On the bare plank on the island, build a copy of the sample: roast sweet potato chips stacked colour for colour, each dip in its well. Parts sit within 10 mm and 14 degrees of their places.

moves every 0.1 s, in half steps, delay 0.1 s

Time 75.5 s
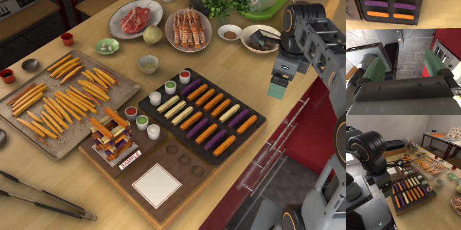C551 R571661406501600500550500587094e575605321

hold
R491498505500498500500
R480496511500494500500
R462494525500490500500
R443490539500486500500
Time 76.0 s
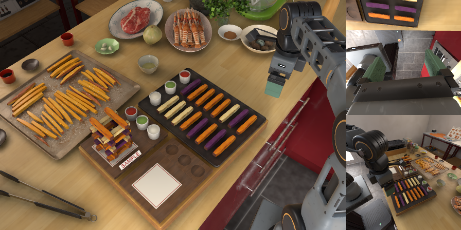C551 R568660407501600500547500588094e574605322

R428486549499480502500
R421486552499478502500
R425486547501480503500
R433488542502482501500
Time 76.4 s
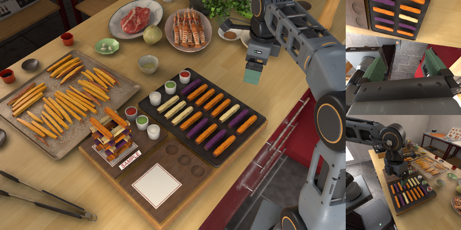C551 R552657418501600499534500594094e571607334

R450490534500486500500
R464494524499490502500
R477496514501494503500
R485498509
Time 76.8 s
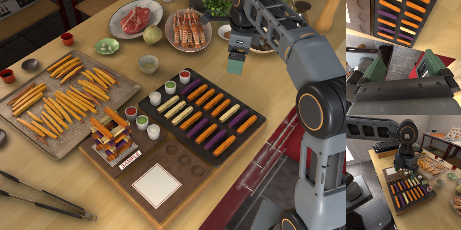C551 R542655424500600499525501597094e567610343

R491498507
hold
R497498501500498500500
hold
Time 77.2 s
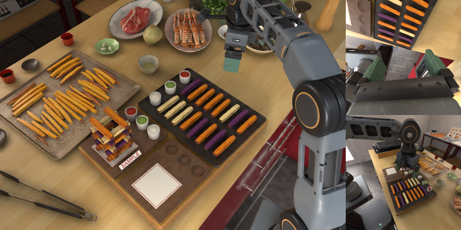C551 R540655425500600500525500597094e566611345

R499500502
hold
R500500500500500500460
R498510495500496500460
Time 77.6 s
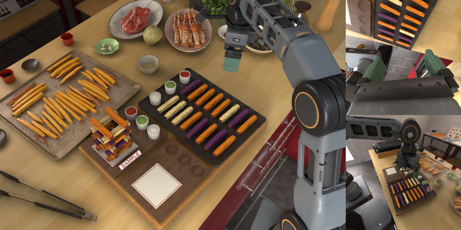C551 R540655426500600500524500597094e566611345

R493526491500486500460
R489546485500476500500
R484562481500468500500
R481570477500462500460
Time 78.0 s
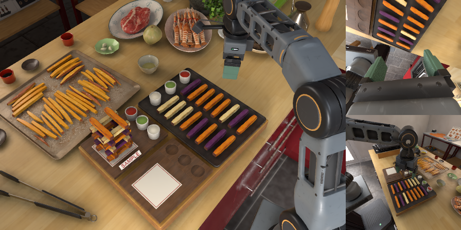C551 R538662423500600500511500599083e566611343

R480570475500462500460
R480570475500462500460
R481570477502462501465
R481572477502462501500
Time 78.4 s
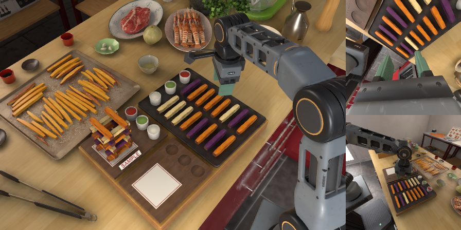C551 R534678418500600500482500598047e565610341

R482572475500462500500
R482570475500462500500
R481570477500462500500
R483570478500462500500
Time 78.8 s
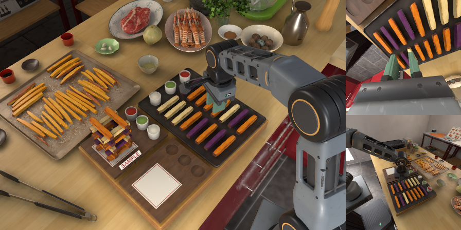C551 R530694413500600500454500589026e563610342

R483570478500462500500
R486562481500468500500
R490550487502474501500
R495532491502484501500
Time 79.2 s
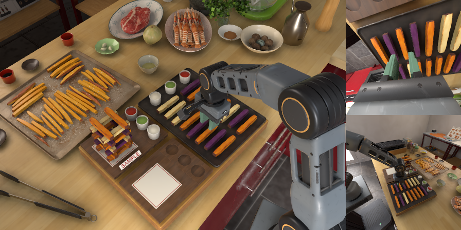C551 R527708408500600500432500574026e560612345

R497518497500494500500
R498510499
R500504500500500500500
hold
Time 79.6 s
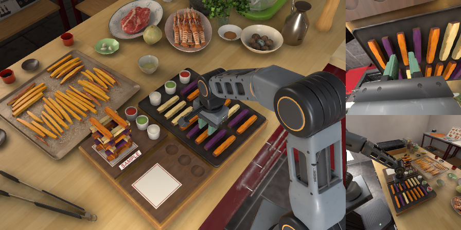C551 R526712408500600500429500570026e558613346

hold
hold
R498502499
R496506498
R496510498500498500500
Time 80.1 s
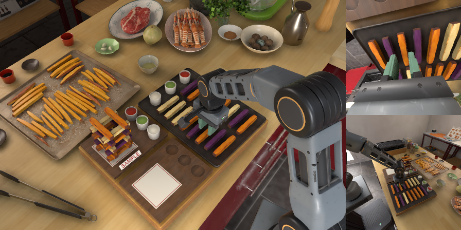C551 R526712408500600500429500570026e558613346

R496510500
R496510500499498502500
R496510498
R498510499
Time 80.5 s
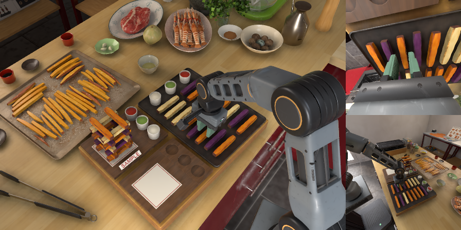C551 R525715407500600500428500569026e558614347

R498510499500498500500
R498510499
R500510500
R500510500
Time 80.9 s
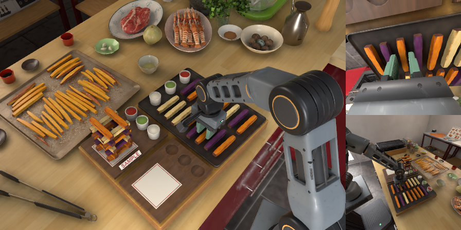C551 R525717407500600500427500568026e557614349

R500510500
R500510500
R500510500500500500486
R500508500
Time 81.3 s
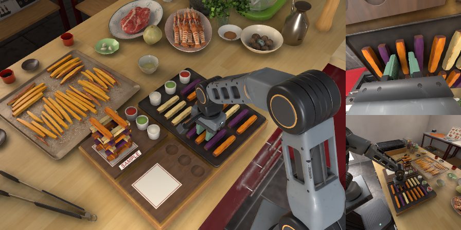C551 R525719407500600500427500568026e556615350

R500506500
hold
hold
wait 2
R500484500
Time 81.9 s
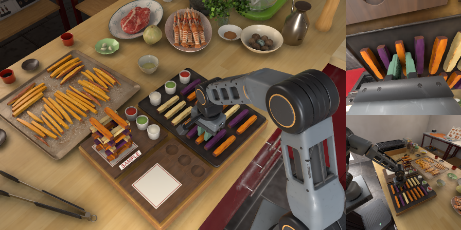C551 R525720407500600500427500568014e556615350

R498466495
R485454474
R468452452
R455462430
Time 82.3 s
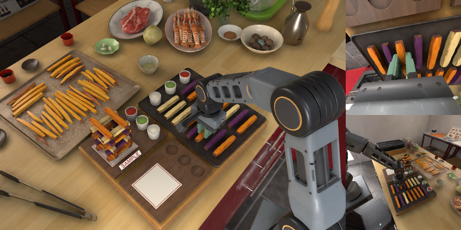C551 R523714405499600500427500568014e557613346

R447476418498502499500
R443490412
R441494411
R442496409
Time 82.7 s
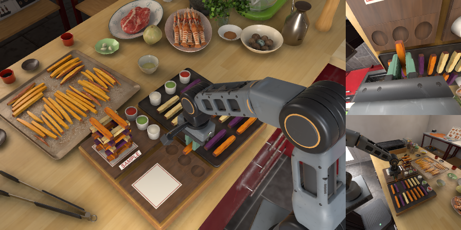C551 R512708388500600500428500569014e558610336

R442496409500502500500
R443500412
R445504417497502501500
R457508435
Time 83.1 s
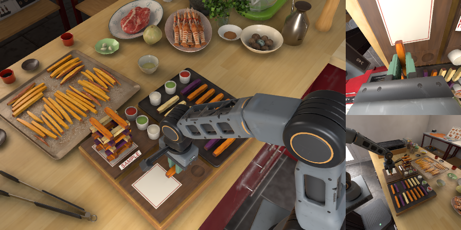C551 R500707369500600501428500569014e557608329

R469512453
R483514474
R490512487
R495508496
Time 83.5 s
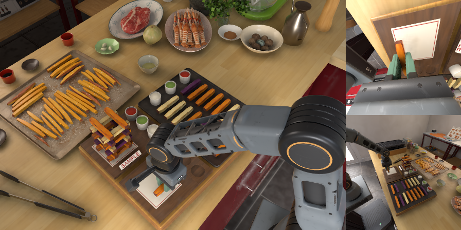C551 R493710358500600500429500570014e554609327

R499506497
hold
hold
hold
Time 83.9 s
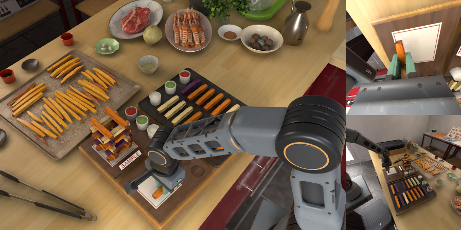C551 R492711357500600500429500570014e553609327

R492512503
R485522505
R487526505
R495526502
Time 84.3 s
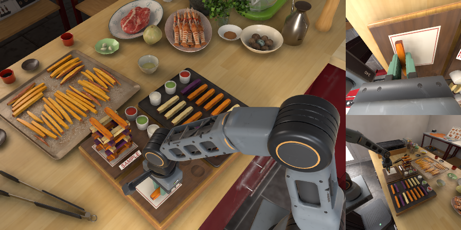C551 R490714358500600499428500570014e550610328

R500520500
R500512500502500501512
R500506500
hold
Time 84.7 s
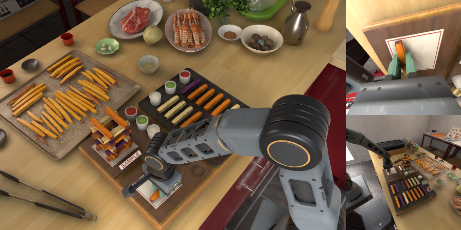C551 R490718358499600500428500570014e547612330

hold
R500500500
hold
hold
hold
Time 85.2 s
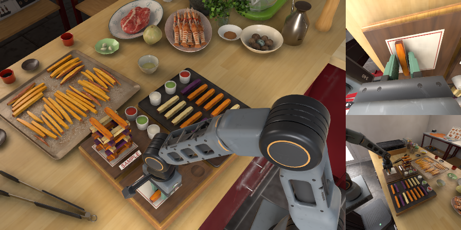C551 R490718358499600500428499570026e547612330

R500484500
R503468503
R516456513
R533456524
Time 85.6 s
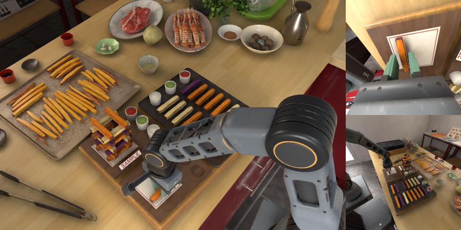C551 R491713358499600500428499570026e549611329

R554470542
R572486557
R580500563
R580506563
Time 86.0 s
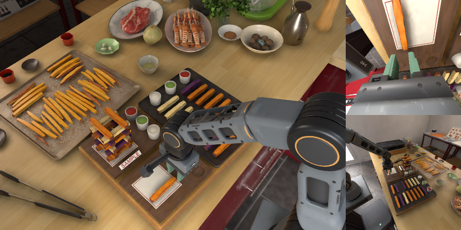C551 R503708368499600500429499570026e558608328

R580510563501502498500
R580510563
R580510563
R580512563
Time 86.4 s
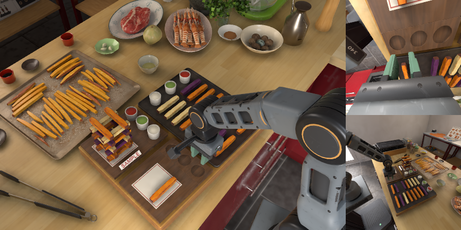C551 R521710382499600500429500571026e563607330

R574514558501502498500
R564516550
R546516536
R529514525
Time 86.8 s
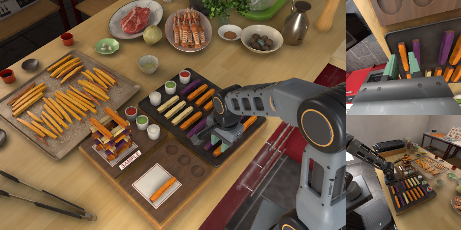C551 R536713393500600499430500571026e565608335

R514512514
R506510507
hold
hold
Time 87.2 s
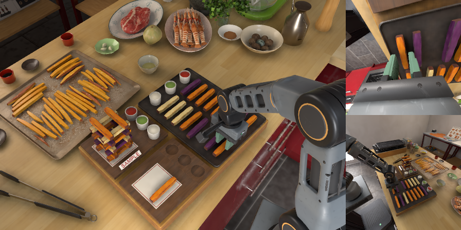C551 R539715396500600500430500571026e565609338

hold
R501502498
R499506497500498500500
R498508499
R498508499500498500500
R498508499500498500500
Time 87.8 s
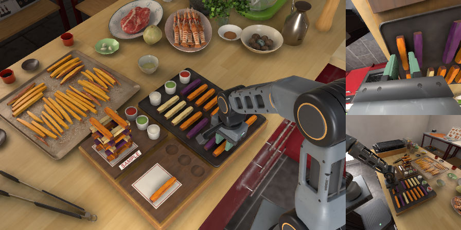C551 R539716396500600500429500570026e565609339

R498510499
R500510500
R500508500
R500508500
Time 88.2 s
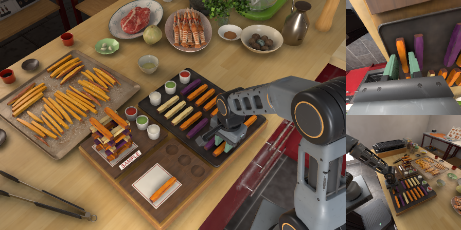C551 R538718396500600500428500570026e564610340

R500510500
R500508500500500500486
R500504500
hold
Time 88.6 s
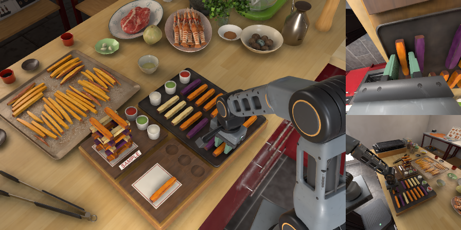C551 R538720396500600500428500570026e563610341

hold
hold
hold
hold
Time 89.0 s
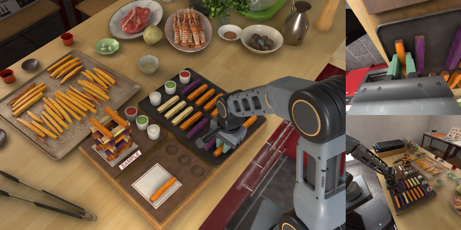C551 R538720396500600500428500570015e563610341

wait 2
R500486500
R496468498
R477456488
R453454477
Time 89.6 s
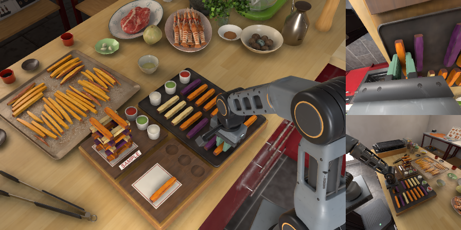C551 R538717396500600500428500570014e564609339

R430464465
R415478459
R410490457
R406496455
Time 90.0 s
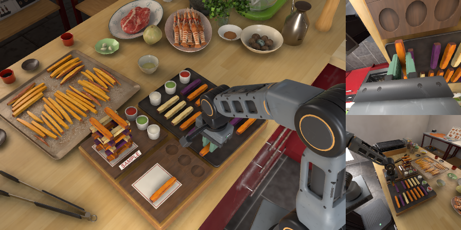C551 R524709389500600500428500570014e563608333

R406498455
R407500453
R407500453
R408500456
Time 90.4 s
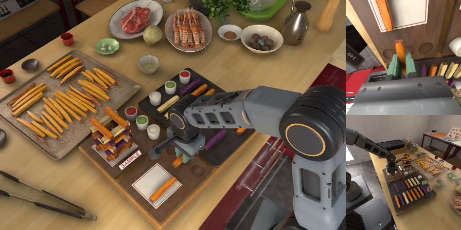C551 R504708379501600501428500570014e556609333

R415504459
R426506464
R446508474
R466510484
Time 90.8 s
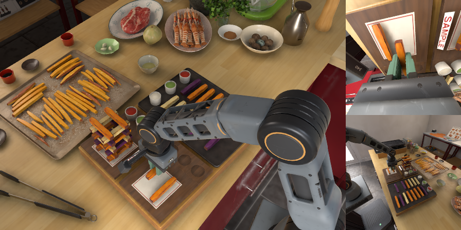C551 R486709370501600501428500570014e547612333

R481512492
R491508496
hold
R500502500
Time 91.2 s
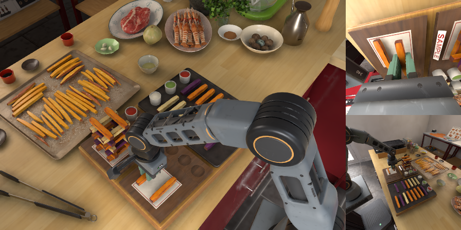C551 R481711367500600500429500570014e543614333

hold
hold
R499512502498498499500
R499524502
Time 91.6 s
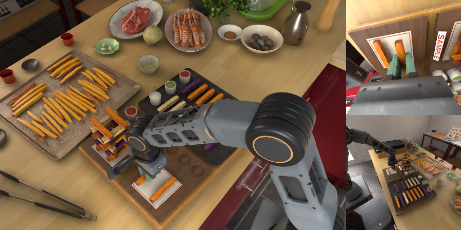C551 R481711367500600500429500570014e543614333

R499528502
R502524501
R502518501
R500512500500500500512
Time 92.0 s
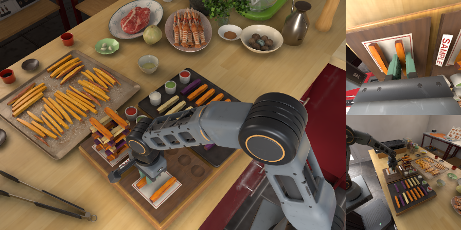C551 R481717368501600499428501569014e540616335

hold
R500502500
hold
hold
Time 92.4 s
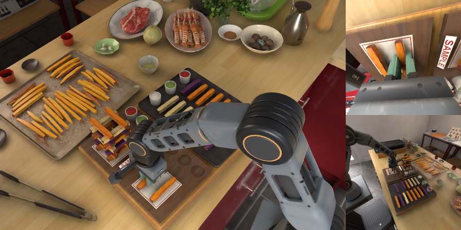C551 R481718368501600499428501569014e539616335

hold
hold
hold
R500484500
R501468503
